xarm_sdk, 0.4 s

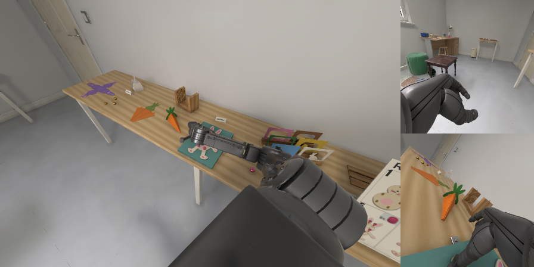R 571 -365 43, 35 -11 -93, 82 -45 36, 61, tips 13 -11 103, 13 89 104, 6 36 62, -8 34 56, -18 33 50. L 380 427 19, 56 -43 -71, -61 -79 -1, 14, tips 12 -20 105, 13 -58 105, 6 -37 62, -8 -34 55, -18 -33 50. Base. Head -40 46. Camera 113 -52 607, 53 -45 -72, -64 -77 0
right.set_servo_cartesian([570.5, -364.7, 43.2, 158.9, -3.9, 62.8])
right.set_gripper_position(640)
right.move_thumb(13.1, -10.6, 103.2)
right.move_index(13.2, 89.1, 103.9)
right.move_middle(5.5, 36.3, 61.8)
right.move_ring(-8.5, 34.0, 55.7)
right.move_little(-18.0, 32.9, 50.2)
left.set_servo_cartesian([380.0, 427.1, 18.8, -179.5, -44.8, -37.9])
left.set_gripper_position(151)
left.move_thumb(12.5, -20.4, 104.5)
left.move_index(12.7, -57.9, 105.3)
left.move_middle(5.5, -36.7, 61.9)
left.move_ring(-8.3, -33.6, 55.4)
left.move_little(-17.6, -33.1, 50.1)
base.move(0.0, 0.0, 0.0)
head.move(-40.0, 46.0)

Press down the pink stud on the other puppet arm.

right.set_servo_cartesian([568.9, -363.1, 67.4, 158.7, -3.8, 62.8])
right.set_gripper_position(635)
right.move_thumb(13.1, -10.4, 103.2)
right.move_index(13.2, 89.2, 103.9)
right.move_middle(5.5, 36.9, 61.2)
right.move_ring(-8.6, 33.7, 55.0)
right.move_little(-17.8, 32.9, 50.3)
left.set_servo_cartesian([380.0, 427.0, 18.9, -179.5, -44.8, -37.9])
left.set_gripper_position(149)
left.move_thumb(12.7, -20.2, 104.5)
left.move_index(12.4, -57.2, 105.2)
left.move_middle(5.5, -37.0, 61.4)
left.move_ring(-8.4, -33.6, 55.5)
left.move_little(-17.5, -33.0, 49.9)
